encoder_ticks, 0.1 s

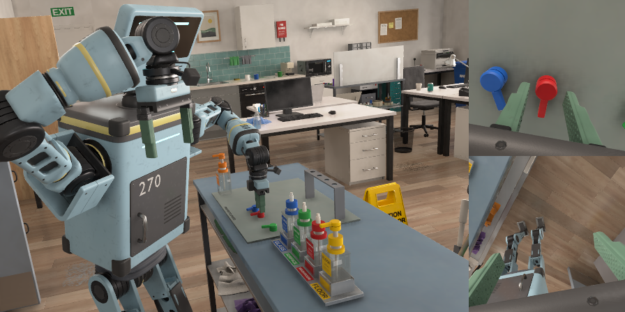R joints 146 50 -96 101 -55 112 -124, 361 -269 1335, 0 0 -100, 0 -100 0, 110. L joints 86 107 -111 136 -113 63 -104, 183 450 898, -1 0 -100, 67 -74 0, 42. Torso joints 505. Base. Camera 886 -922 1515, -49 84 -25, 87 48 -9
3709,2616,953,3195,1424,3317,641,110,3024,3264,790,3596,761,2770,865,42,505,0,0,2048

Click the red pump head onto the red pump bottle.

3709,2616,953,3195,1424,3317,641,110,3010,3240,761,3574,731,2734,916,42,505,0,0,2048
